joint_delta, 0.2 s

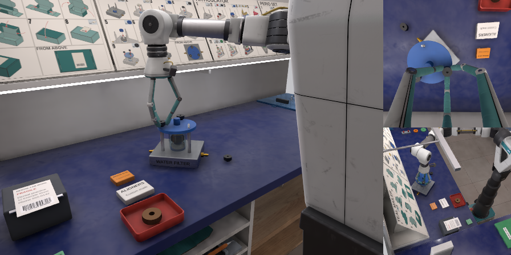R joints 80 29 -76 69 -102 95 158, 631 -122 140, 0 0 -100, 50 86 0, 21, tips 0 -16 199, 15 8 199, -15 9 199. Torso joints 452. Base. Camera -56 272 408, 75 -56 -35, -60 -80 -2

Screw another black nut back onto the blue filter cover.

R501499500497501500489485t500504499i495498499m505497499 B500500500
